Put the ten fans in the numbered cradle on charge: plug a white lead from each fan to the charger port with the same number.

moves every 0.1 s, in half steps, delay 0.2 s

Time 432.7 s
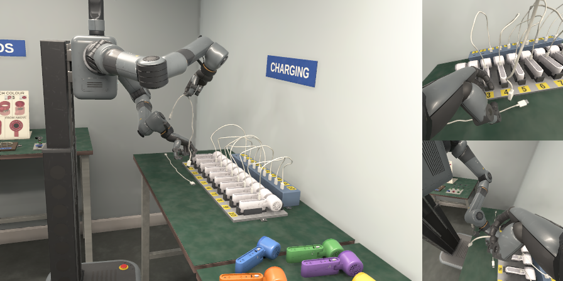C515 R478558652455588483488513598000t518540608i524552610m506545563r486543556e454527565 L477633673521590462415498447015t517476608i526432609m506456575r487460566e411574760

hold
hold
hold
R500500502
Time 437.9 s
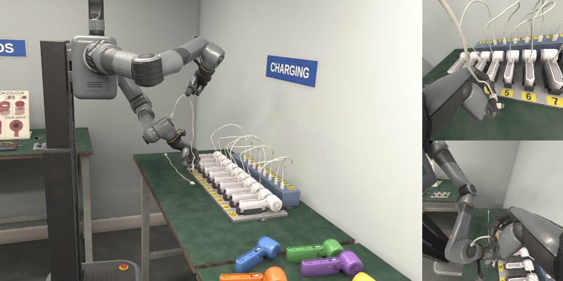C515 R478558653453588491505514599000t518540608i524552610m506545563r486543556e451525562 L485635654525593473443492418000t517467608i524446610m506456575r487460566e417581726

R501506512501500494500 L493490539500506500500i499513491m500500497r500500497e496498549
R500512524503502490500 L492482567500512498500t503484492i499515490m500500497r500500497e491494583
R499518540503504486500 L490476591500516496500m500500497e481488606
R504524550502506482500 L491474607500518496500m500500497r500500497e472480619
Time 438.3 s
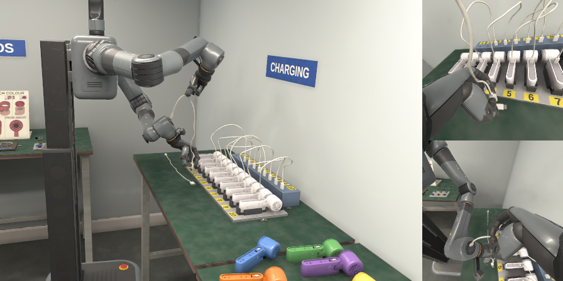C515 R478559655455589491506513599000t518540608i524552610m506545563r486543556e451526562 L484634659525593472440492420000t517466607i524447609m506456571r487459563e416581736

R509526553502508480500 L494472611500518496500e468468619
R517526553504508480500 L501474608500518496500m500500497r500499497e466458611
R526526550504506480500 L513474607502518496500e465448603
R536524543502506480500 L529478600502518496500e473444587
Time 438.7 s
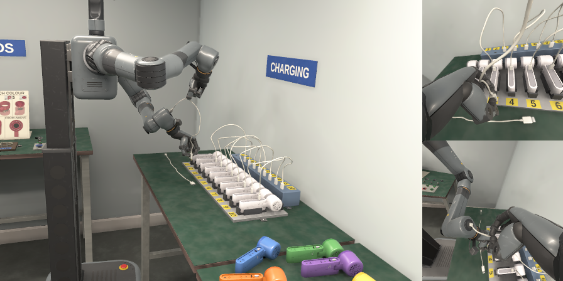C515 R480564666467594495512510599000t518540608i524552610m506545563r486543556e455529566 L483628681524592468430494429000t517466608i524447609m506456568r487459560e410574761

R545522538502506482500 L552482590500518496500m500500497r500499498e488444565
R549518534503504486500 L575490572500514496500e505456538
R555516527503504488500 L595496552500510498500e529470510
R556516521501504490500 L605500531500508498500m500499499e545482486
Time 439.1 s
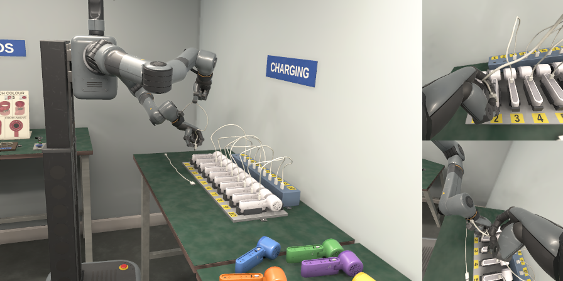C515 R489570675480598497517506598000t518540608i524552610m506545563r486543556e459533572 L491624702522591466421496439000t517466608i524447609m506456565r487458557e407563775

R554514515501504490500 L610502517500506498500e554488471
R548514516501502492500 L611504508500504498500e561492459
R539514515501502492500 L611506502500504498500e564494448
R531516511 L604508495e561494442
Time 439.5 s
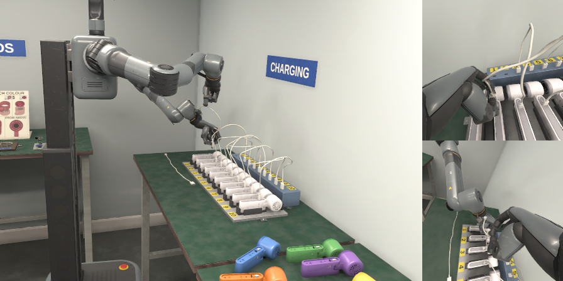C515 R501573679487599499520504598000t518540608i524552610m506545563r486543556e463535578 L514624708521591464417497444000t517466608i524447609m506455563r486458556e418560770

R527516512500500496500 L592512492500502498500e557496437
R521516508500500496500 L576520491e545500438
R512514505 L558526493
R506514501500502498500 L536528495500500500500
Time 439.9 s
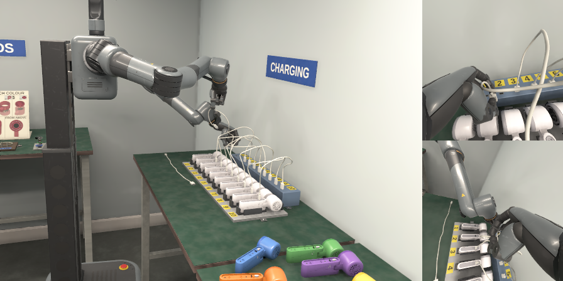C515 R507576682490599499520504598000t518540608i524552610m506545563r486543556e465536582 L533626708521591463416498446000t517466608i524447609m506455563r486458556e428559760

R502510502 L518524496
R500506502 L504518498
hold
hold
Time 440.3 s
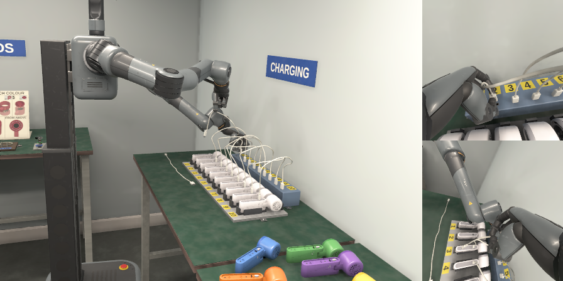C515 R509579683491600498521503598000t518540608i524552610m506545563r486543556e465538583 L542632707521591463416498446000t517466608i524447609m506455563r486458556e434560750

hold
hold
hold
hold
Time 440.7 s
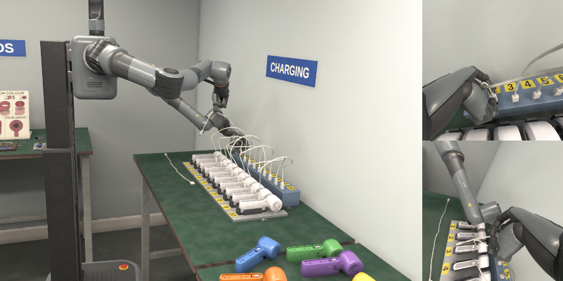C515 R509579683491600498521503598000t518540608i524552610m506545563r486543556e465538583 L542632707521591463416498446000t517466608i524447609m506455563r486458556e433560749

R500500498 L502500496
hold
L500500498
hold
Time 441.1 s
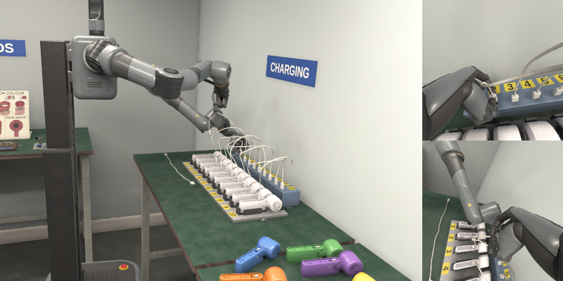C515 R509579683491600498521503598000t518540608i524552610m506545563r486543556e465538583 L542632706521591463416498446000t517466608i524447609m506455563r486458556e434560749

hold
hold
hold
L500504502502502500500
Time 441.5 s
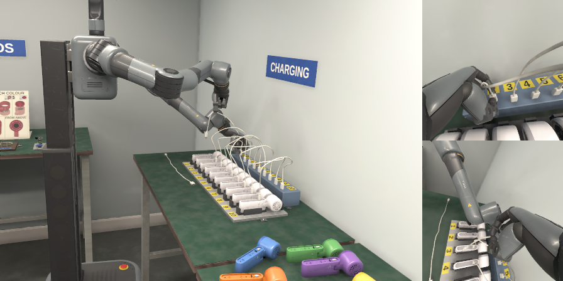C515 R509579683491600498521503598000t518540608i524552610m506545563r486543556e465538583 L542632706521591463416498446000t517466608i524447609m506455563r486458556e434560749

L500508504
L500508502502502500500
L500508502
L500508500
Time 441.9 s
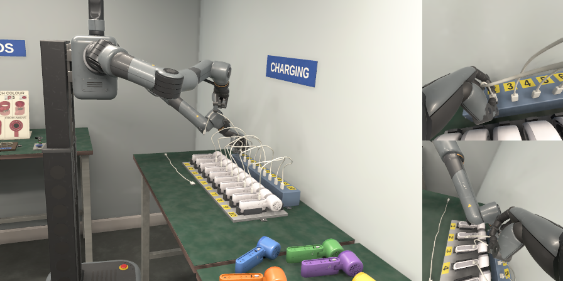C515 R509579682491600498521503598000t518540608i524552610m506545563r486543556e465538583 L542633707521591464415498447000t517466608i524447609m506455563r486458556e434561749

R498500502 L498510500
L498512500
L500512500
R500498500
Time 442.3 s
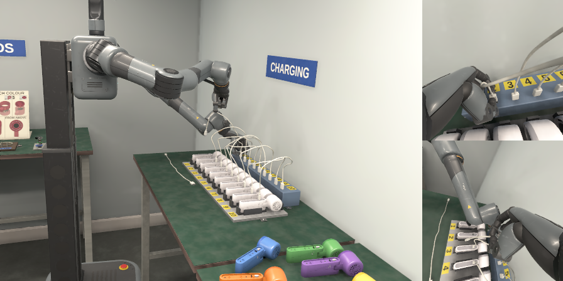C515 R509579683491600498521503598000t518540608i524552610m506545563r486543556e465538583 L542635707521591464415499447000t517466608i524447609m506455563r486458556e434562747

L498506500
R502500498 L500506500
hold
hold
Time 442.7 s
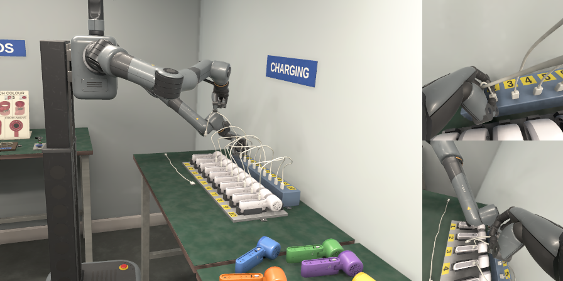C515 R509579683491600498521503598000t518540608i524552610m506545563r486543556e465538583 L542636707521591464415499447000t517466607i524447609m506455563r486458556e434562747

hold
L500512500
L500518500
L498520500
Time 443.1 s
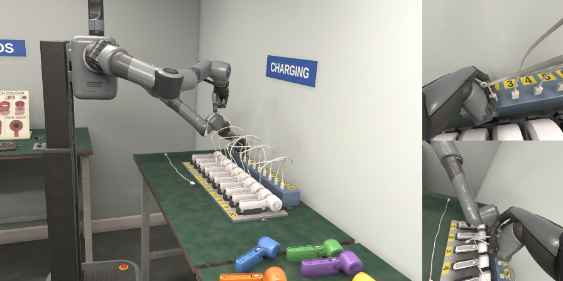C515 R509579682491600498521503598000t518540608i524552610m506545563r486543556e465538583 L543636707521591464415499447000t517466607i524447609m506455563r486458556e434562746

L498518500
L498520500
L498522500
hold
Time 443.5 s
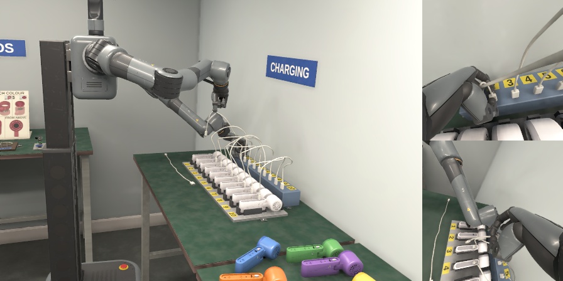C515 R509579682492600498521503598000t518540608i524552610m506545563r486543556e465538583 L543638707521591464415499447000t517466607i524447609m506455563r486458556e434563745

hold
L498514500
L500508500
hold
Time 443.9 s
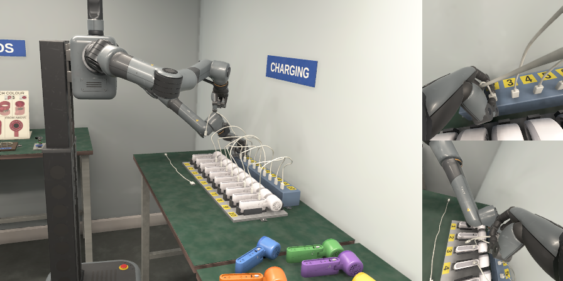C515 R509579682492600499521503598000t518540608i524552610m506545563r486543556e465538583 L543638707521591464415499447000t517466607i524447608m506455563r486458556e434563745

hold
hold
L500504500t501491497i499508496
L500500500t500501500i500501500
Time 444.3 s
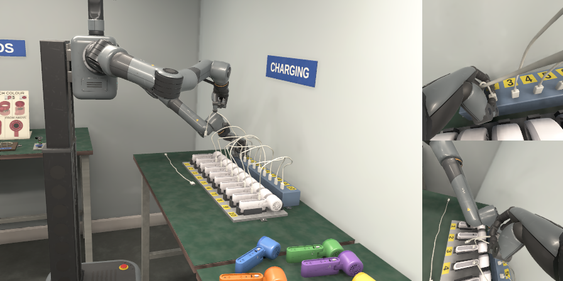C515 R509579683491600498521503598000t518540608i524552610m506545563r486543556e465538583 L543638707521591464415499447000t517466607i524447608m506455563r486458556e434563745

Li500499500
R500500502 L500498504t500502500i500498500
L494486519t500502500i500497500e498488526
L485470535t500503500i500497500
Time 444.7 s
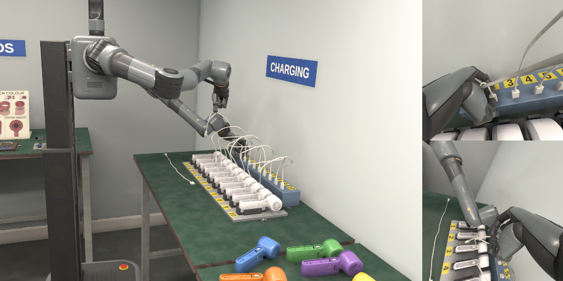C515 R509579683491600498521503598000t518540608i524552610m506545563r486543556e465538583 L543637707521591464415499447000t517467607i524447609m506455563r486458556e434563746

L460458544500504500500t501507499i501489500m500501504r500501504
L431452540498510502500t500509501i501487500m500500506r500501505
L410454528498514500500t500506501m500500506r500501505
L403458511498516500500t500502501m500500506r500501506e437472588
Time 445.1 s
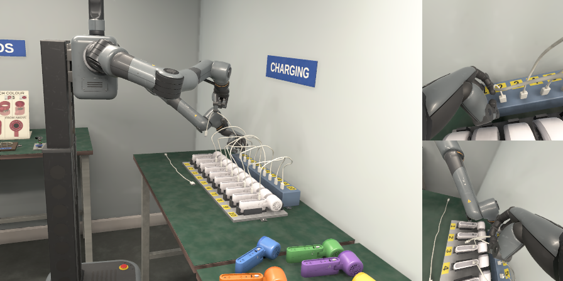C515 R509579683491600499521503598000t518540608i524552610m506545563r486543556e465538583 L539632713520591464415499448006t517471607i525442609m506456564r487458557e430560756

L397464497498520502500m500500505r500501505e440466575
R500502500500498500500 L400466487496522504500m500500505e445462565
R503510512500492500500 L413474469493526509500m500500503r500500502
R502520528500486500500 L432480456489528511500
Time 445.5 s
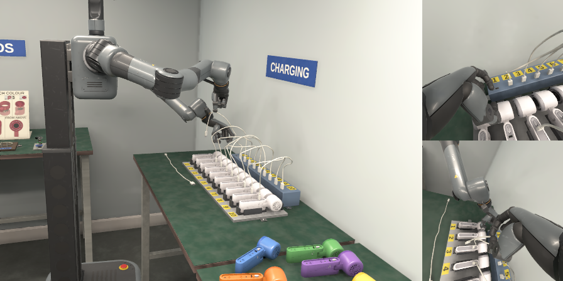C515 R509579683491600498521503598000t518540608i524552610m506545563r486543556e465538583 L518623716516591461409498458016t517476608i526432609m506456572r487460565e417554776

R506532546500476500500 L458490459491522511500
R509542559500468500500 L479498470495514508500
R510542563500468500500 L494500482496508504500
R505540558500470500500
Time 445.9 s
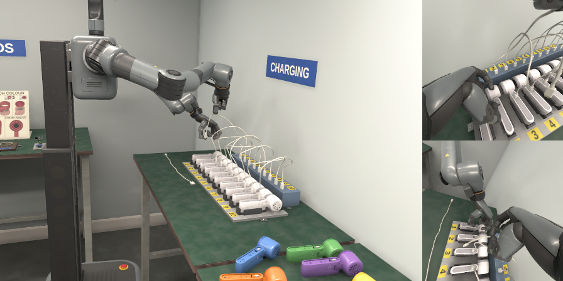C515 R509583688491600497510503599000t518540608i524552610m506545563r486543556e467540589 L503618709503589455404491475016t517476608i526432609m506456575r487460566e411548782

R502528542502478498500
R500516524502486498500
R501506508
hold
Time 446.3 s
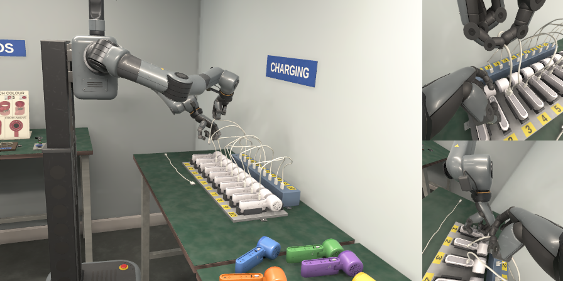C515 R511592700492600496489503599000t518540608i524552610m506545563r486543556e471543605 L502618707500588453403489478016t517476608i526432609m506456575r487460566e412547782

hold
hold
hold
hold
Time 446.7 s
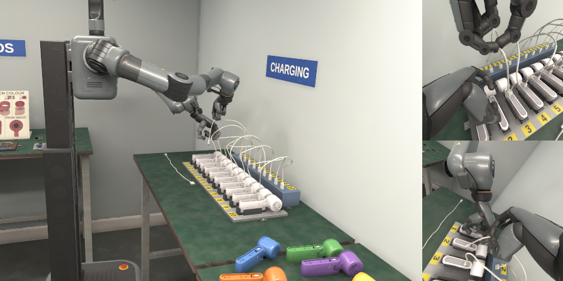C515 R511592701493600496486503599000t518540608i524552610m506545563r486543556e471543607 L502618706500588453403489478016t517476608i526432609m506456575r487460566e412547782

L498500500
R500500500 L498500502
hold
hold
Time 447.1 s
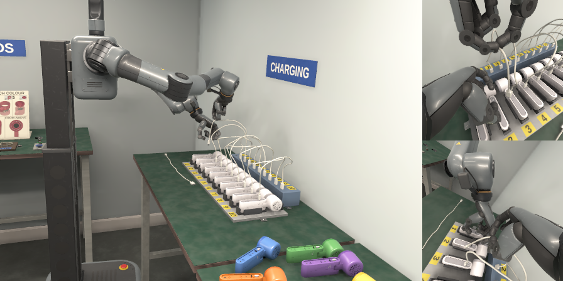C515 R511592701493600496486503599000t518540608i524552610m506545563r486543556e471543607 L502618707500588453403489478016t517476608i526432609m506456575r487460566e412547782

hold
L504500472500510498500t500495500i500505500
L507502447501518494500
R500500498 L506500451501522492500i500505500e527500484
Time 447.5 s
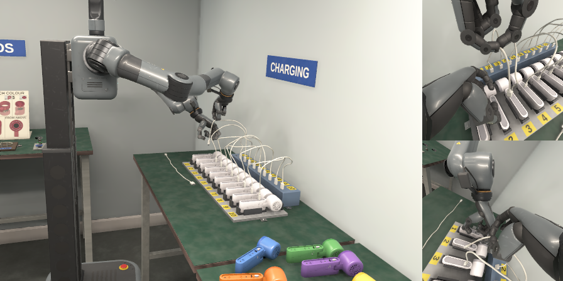C515 R511592702493600496486503599000t518540608i524552610m506545563r486543556e471543607 L502618707500588453403489479016t517476608i526432609m506456575r487460566e413548782

Re502492498 L504500472501522494500i500505500e517490492
L501498490500514496500t500499500i500505500e508492497
Lt500498500i500505500
R498500502 Lt500497500i500505500
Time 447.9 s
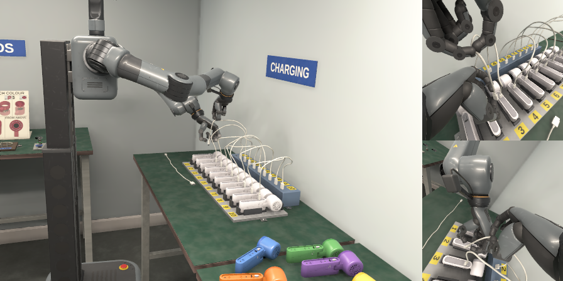C515 R511592701493600496486503599000t518540608i524552610m506545563r486543556e471542606 L503618698497589454400494494007t517471608i525438609m506456575r487460566e417547779

Lt500497500i500505500
Lt500496500i500505500
Lt500496500i500505500
Lt500496500i500505500
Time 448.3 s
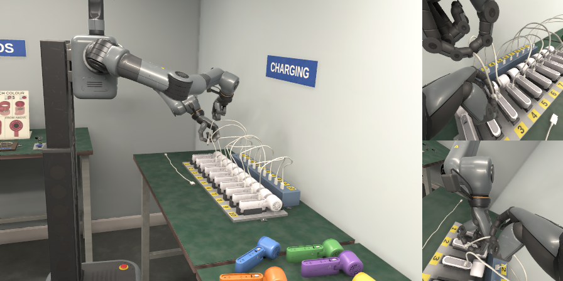C515 R511593702493600496486503599000t518540608i524552610m506545563r486543556e471542607 L502618698497589454400494495002t517468608i525444609m506456575r487460566e417547779

Lt500498498i500502498
Lt501493496i500506495m500500498r500500498
Lt501491495i499507494m500500497
Lt501496499i500503499m500500499r500500499
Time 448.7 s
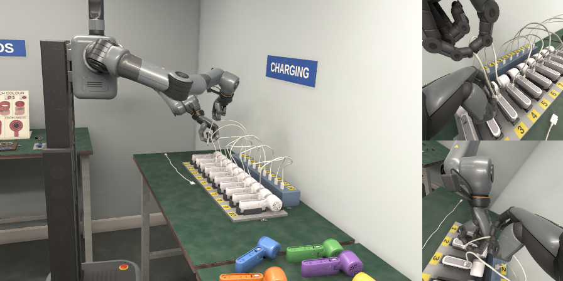C515 R511593702493600496486503599000t518540608i524552610m506545563r486543556e471542607 L502618698497589454400494495000t517466609i524447610m506456575r487460566e417547779

R500500498 Lt500501501i500500501m500500502r500500501
Lt500502501i500499501m500500502
L500498500t500503501i500498501
Lt500503500i500497500
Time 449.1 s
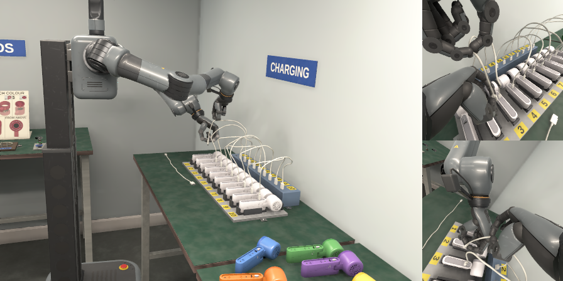C515 R511593701493600496486503599000t518540608i524552610m506545563r486543556e471542606 L502618698497589454400494495000t517466608i524447609m506456574r487460565e417547779

Lt500505500i500494500
Lt500509501i501488500r500500501
Lt500508500i501487500
L500500500
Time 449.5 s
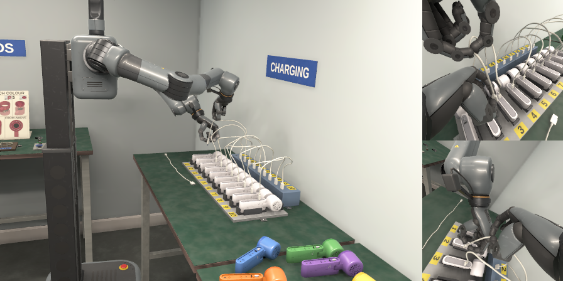C515 R511593701493600496486503599000t518540608i524552610m506545563r486543556e471542606 L503618698497589454400494495005t517471608i525443609m506456575r487460566e417547779

Lt500500499
R500498502 Li500499500
hold
R500500500
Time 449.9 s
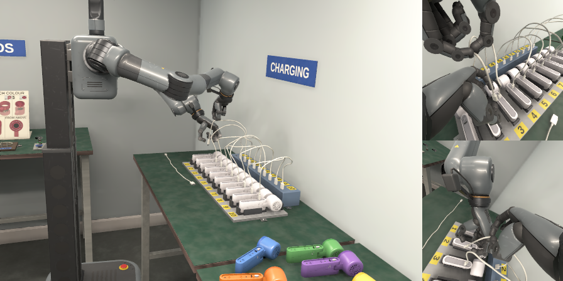C515 R511593701493600496486503599000t518540608i524552610m506545563r486543556e471542606 L503618698497589454400494495017t517477608i526431609m506456575r487460567e417547779

L500500502
L502500518
L505502536
L508502541
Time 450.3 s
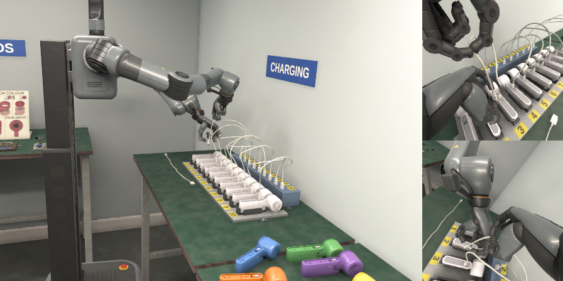C515 R511592701493600496486503599000t518540608i524552610m506545563r486543556e471542607 L503618698497589454400494495015t517476608i526431609m506456575r487460567e417547780

L507502538
L504500522
L501500508
hold
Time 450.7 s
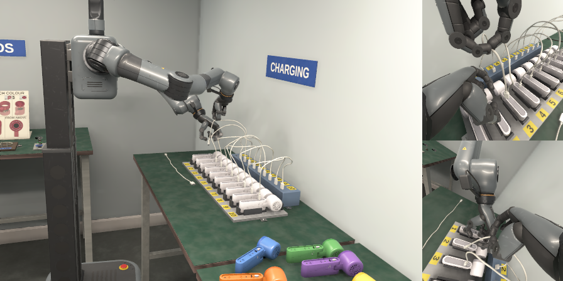C515 R511592702493600496486503599000t518540608i524552610m506545563r486543556e471542607 L504619706497589454400494495015t517476608i526431609m506456575r487460567e415544782

hold
L495502468500510500500t500498500i500502500
L493502444498520500500t500495500i499505500
L496500450496522500500i499505500
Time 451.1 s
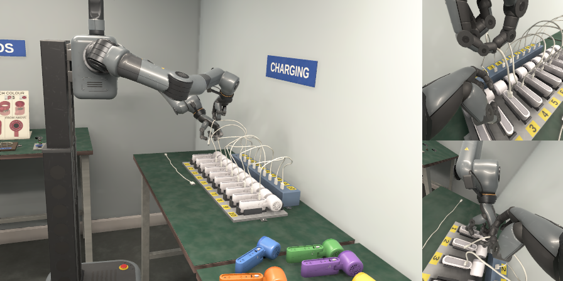C515 R511592701493600496486503599000t518540608i524552610m506545563r486543556e471542607 L504619706497589454400494496015t517476608i526431609m506456575r487460567e416544781

L500500472496522500500i499506500
L499500488i499506500
L500498498500504500500t500499500i499506500
Lt500498500i499506500
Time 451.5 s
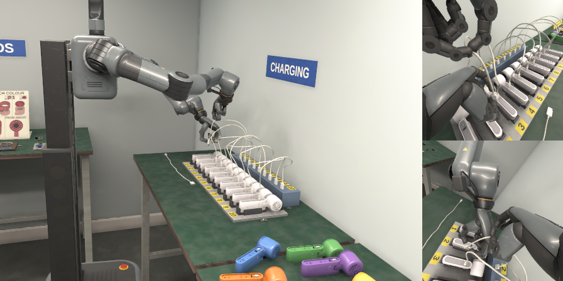C515 R511593701493600496486503599000t518540608i524552610m506545563r486543556e471542607 L503619697489588453401494512007t517471608i525438609m506456575r487460567e421541779

Lt500497499i499506499
Li499506499
L500500500t500496500i499506500
Lt500496500i500504500
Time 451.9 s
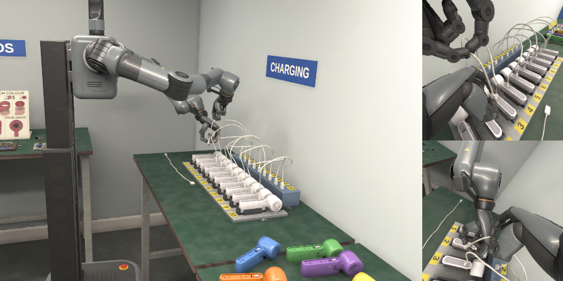C515 R511592702493600496486503599000t518540608i524552610m506545563r486543556e471542607 L503619697489588453401494512002t517469608i525444609m506456575r487460567e421541779

Lt501498499i500502498
Lt501493496i499506495m500500498r500500497
Rt502514491i499486489m500500501r500500501 Lt502488494i499510492m500500497
Rt501506495i500494494m500499505r500499504 Lt502487493i499511492r500500497
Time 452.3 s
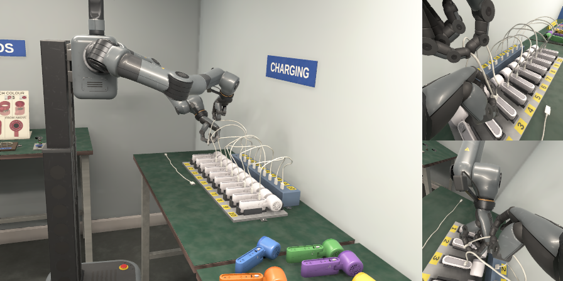C515 R511593701493600496486503599000t518540608i524552610m506545563r486543556e471542607 L503619697489588453401494512000t517467608i524448609m506456575r487460567e421541779

R502500498t500495499i501505498m500498508r500500506 Lt502486494i499513492m500500497r500500497
Rt500491500i501509500m500497509r500498509 Lm500500497r500500497
Rt500490501i501510501m500500507 Lm500500497r500500497
Lm500500497r500500497
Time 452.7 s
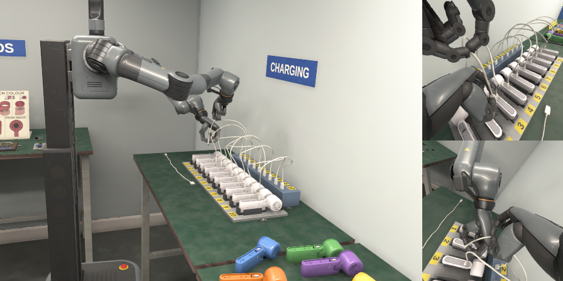C515 R511593701493600496486503599000t518539607i525553608m506544568r487542560e471542607 L503619697489588453401494512000t517466607i524448608m506456571r487460563e421541779

Rt499498500i500502500
Lt503486493m500500497r500499497
R499494494 L500502502500496500500
R501482484 L503506506502488500500m500500497
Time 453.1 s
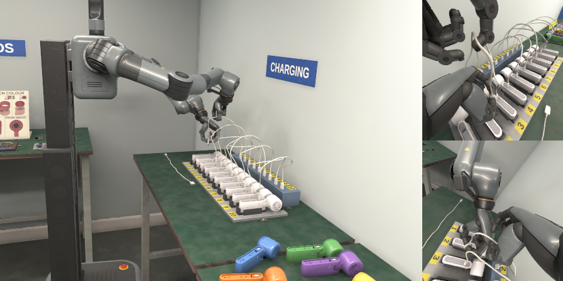C515 R512593701493600496486503599007t517530607i525563609m506544575r487540566e471542606 L503619697489588453401494512000t517466608i524449609m506456568r487460560e421541779

R501464470 L503510512502478498500r500499499
R498448452 L503514516502470498500e472546498
R493440440 L502520520504464498500
R491444441 L504520520504462498500
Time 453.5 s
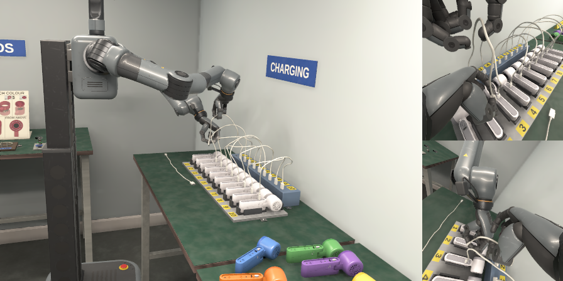C515 R512587697493600496486503599006t517531607i525562609m506544575r487540566e471540600 L504621699495588453400494501000t517466608i524449609m506456564r487458557e417548779

R492456451 L506522520504462498500
R493470466 L506524520506464497500
R497482484 L506526522506464497500
R499492494 L504526518504468498500
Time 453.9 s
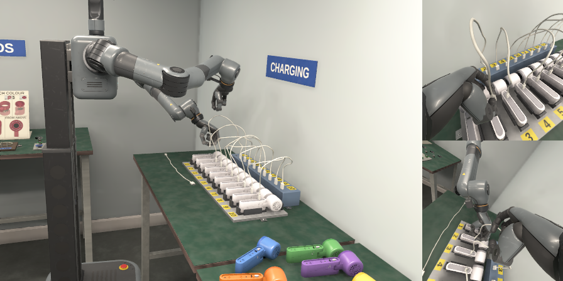C515 R510577686493600497487502599006t517531607i525562609m506544575r487540566e469537592 L505624703507589455403495476000t517466608i524449609m506456564r487458557e412556777

R500498500 L503526514502472500500
L503524510502478500500e498520482
L503522508502484500500
L500520504502492500500
